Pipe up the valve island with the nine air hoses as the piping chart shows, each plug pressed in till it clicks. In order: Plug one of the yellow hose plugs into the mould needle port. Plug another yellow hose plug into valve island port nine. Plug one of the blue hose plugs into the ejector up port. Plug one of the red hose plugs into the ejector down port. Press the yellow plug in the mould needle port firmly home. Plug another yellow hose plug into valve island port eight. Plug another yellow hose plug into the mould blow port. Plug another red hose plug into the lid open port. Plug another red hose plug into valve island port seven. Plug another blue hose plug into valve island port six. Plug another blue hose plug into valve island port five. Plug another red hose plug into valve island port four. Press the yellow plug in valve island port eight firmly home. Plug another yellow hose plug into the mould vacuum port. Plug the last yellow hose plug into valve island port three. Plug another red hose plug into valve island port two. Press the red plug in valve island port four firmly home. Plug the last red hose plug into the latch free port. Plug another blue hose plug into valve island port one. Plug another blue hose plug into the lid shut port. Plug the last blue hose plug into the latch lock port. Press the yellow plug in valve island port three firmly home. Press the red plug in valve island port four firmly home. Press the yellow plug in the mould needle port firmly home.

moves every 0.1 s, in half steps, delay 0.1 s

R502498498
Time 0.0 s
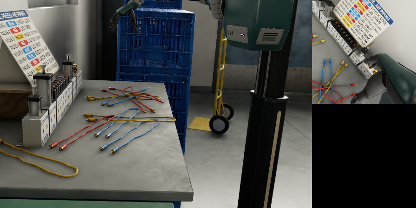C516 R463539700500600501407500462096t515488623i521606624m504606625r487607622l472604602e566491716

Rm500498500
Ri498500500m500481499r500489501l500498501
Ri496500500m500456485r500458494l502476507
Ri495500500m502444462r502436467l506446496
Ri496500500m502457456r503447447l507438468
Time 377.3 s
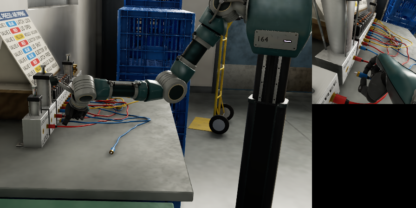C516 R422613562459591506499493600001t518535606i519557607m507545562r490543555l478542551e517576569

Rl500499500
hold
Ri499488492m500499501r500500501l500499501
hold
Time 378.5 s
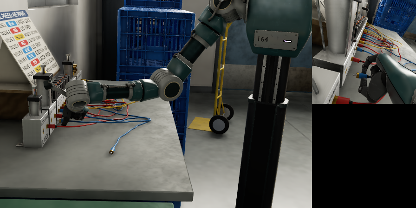C516 R422613562463590522511481598001t517535606i523556607m507545562r490544556l478542551e513572564

R502496500516518495500
R504496500512514497500
R502496500506508498500
Rt505513493i498488492
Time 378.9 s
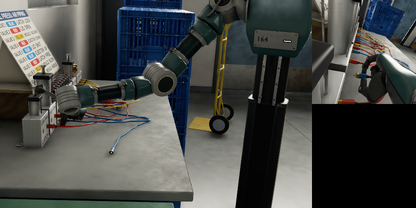C516 R422613562469589534521471594001t517535606i523556607m507545562r490544556l478542551e507566557

hold
hold
Ri501489493
hold
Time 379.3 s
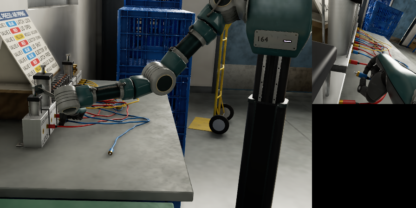C516 R421612562470589535522471593002t519534606i519557607m507545562r490544556l478542551e506565556

hold
hold
hold
R504496502500492500500
R504496502502482498500
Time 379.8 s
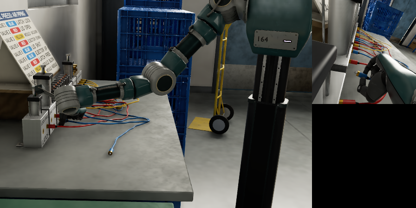C516 R421612562470589535522471593002t519534606i519557607m507545562r490544556l478542551e506565556

R506498504502474496500
R504498504502472496500
R502498504500474496500
R502498502500480498500t501512494
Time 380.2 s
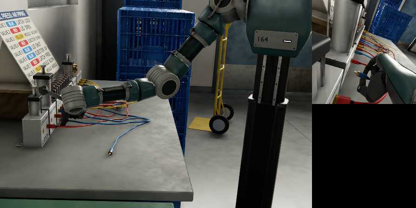C516 R422612563467589532510470595002t520534606i519557607m507545562r490544556l478542551e510570561

R502498502500488500500
hold
hold
hold
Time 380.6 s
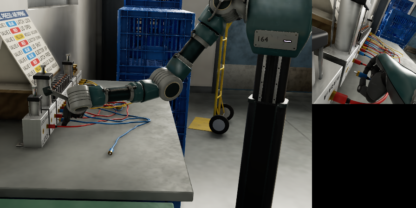C516 R422612563465589528497469595002t519534606i519557607m507545562r490544556l478542551e513572565

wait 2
R494500500500498498500
R486500499500496496500
R482500501500494496500
R484498501
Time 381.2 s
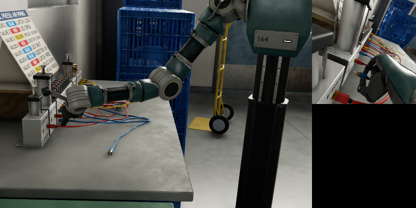C516 R421613563465590528496469595002t519534606i519557607m507545562r490544556l478542551e511571565

R486498501
R488496499500500500500
R490498500
R492496498
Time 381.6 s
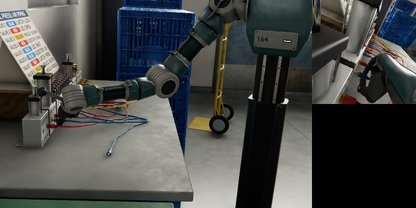C516 R417613563466590527494469595002t519534606i519557607m507545562r490544556l478542551e509569564

R494496498t501515492i503486491m500500501
Rt502518490i504483489
Rt502520488i504481487
Rt503522486i505479484
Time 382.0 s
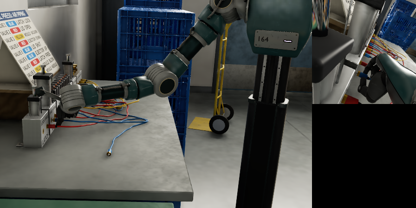C516 R416613563467590528494469595001t518535605i519557607m507545563r490544556l478542551e508568563

Rt504524484i506477482
R494498498t504525483i506476481
R490496496
R484496495
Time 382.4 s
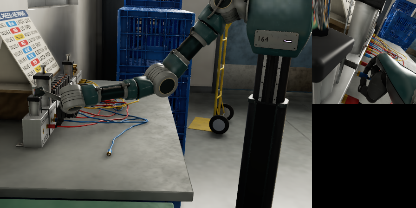C516 R416613563467590528494469595001t518536605i518557607m507545563r490544556l478542551e508568562

R480494493
R478494493
R478494493
R484496493
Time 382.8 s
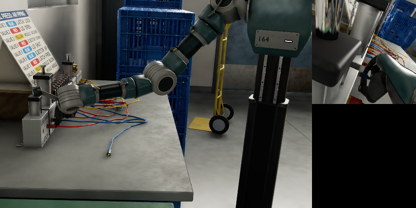C516 R414613562467590528495469595000t518536605i518558608m507545563r490544556l478542551e506566561

hold
R490496496
R500496498
R504496500
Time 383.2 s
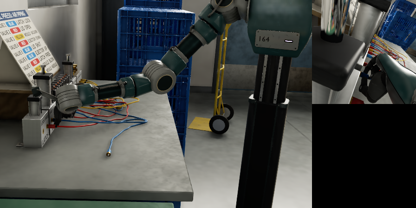C516 R413613562467590528495469595000t516537605i518558608m507545563r490544556l478542551e505566560

hold
hold
hold
Rt502513493i503486492
R502494496t499500500i500499500
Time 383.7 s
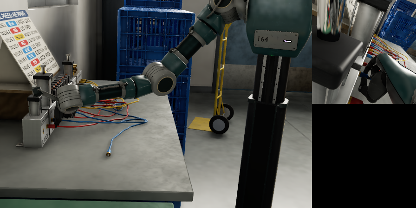C516 R414613562466590527494469595000t517536605i518558608m507545563r490544556l478542551e506567562

Rt500499500i500501500
R506490496t500498500i500501500
R514474493t501498500i500501499
R529460487500496500500t500497500i500501499
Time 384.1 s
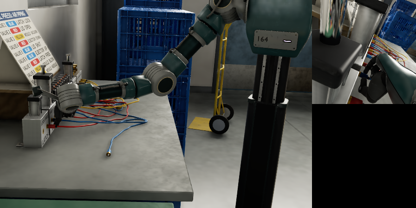C516 R414612562466590527494469595003t517535605i518561609m507545563r490544556l478542551e506567562

R545458478496480502500t500494501i499506499m500499504r500498503l500499503
R562464469492460502500m500499506r500499503e561548569
R574478463488442501500t500496501i499504500m500500506r500498506l501498506e576550592
R580490458486428499500i500501500m500500506r500499503l500499504e583542606
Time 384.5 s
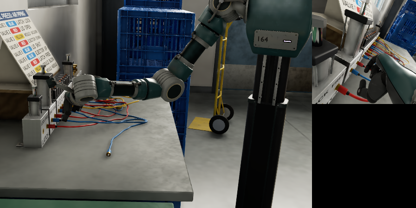C516 R423604556462591517477472593011t517529606i517566608m507544567r490542558l478541553e515574569

R584502454484420497500m500500505r500497504l500500503e585530612
R584506452484418495500m499499504r500498504l500500502e575514614
R582508452482418493500r500499504e563496613
R580510450484416491500m500500501r500500502e547480612
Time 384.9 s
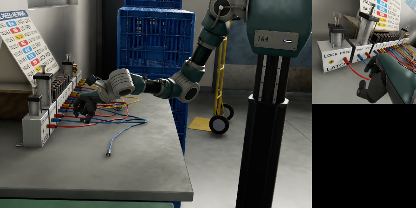C516 R440605545463592487431482571012t517528606i517566608m506544573r490539564l478540557e531580590

R580510450484416489500m500500501r500501501l501500501e527466609
R578512450486418489500r500501501e507456602
R574512453489424487500e488450588
R566514457491432488500l500499501e473446571
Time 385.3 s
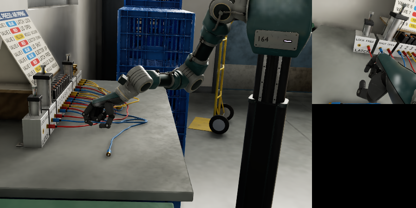C516 R456607534484592463403493524012t517528606i517566608m506543574r490540566l479540559e538575611

R550522466494448490500e470454549
R533532476496466494500e477470527
R519530487498482496500e485486511
R508516494498492498500e494494506
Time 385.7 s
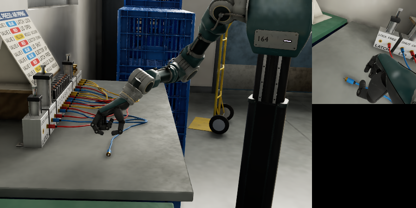C516 R466612528502591458400499493012t517528606i517566608m506543574r490540566l478539559e533567621

hold
hold
R502502498
R505514486500496500500
R507528472500494500500
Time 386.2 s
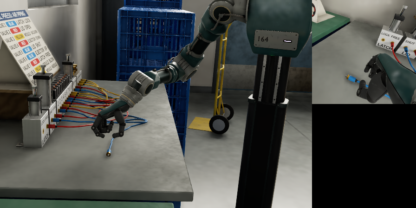C516 R466613528504590458400500491012t517528606i517566608m506543574r490540566l478539559e533566622

R508538466502494500500
R508540468502494500500
R505538480
R504532490
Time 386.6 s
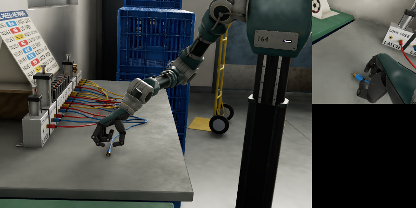C516 R467619523505591458401500487012t517528606i517566608m506543574r490540566l478539559e532569617

R504520498
hold
hold
Rt500502500i500497500
